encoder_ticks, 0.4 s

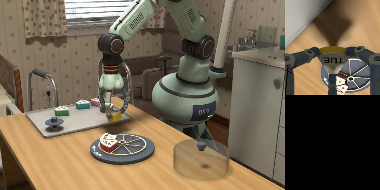R joints 76 36 92 13 50 -103, 113 -533 96, -1 -1 -100, 94 33 -1, 60, tips 0 -37 146, 32 19 146, -35 20 147. Torso joints 192. Base. Camera 1269 -1108 556, -81 50 -30, 52 85 0
2908,2461,3089,2194,2617,879,60,0,-37,146,32,19,146,-35,20,147,192,0,0,2048

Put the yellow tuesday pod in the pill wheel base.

2841,2515,2974,2183,2659,650,46,0,-32,146,27,18,145,-26,15,145,192,0,0,2048
